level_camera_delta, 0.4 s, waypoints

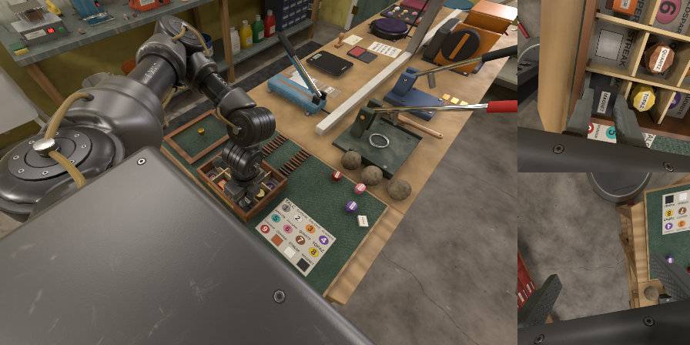R 340 270 -7, 0 100 0, -74 0 67, 110. L -38 610 323, -1 100 0, 70 0 71, 25. Base. Head 42 55. Camera 685, 0 82 57, 100 0 0

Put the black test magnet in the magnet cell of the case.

R500500500 L500529500500500500496 B500500500
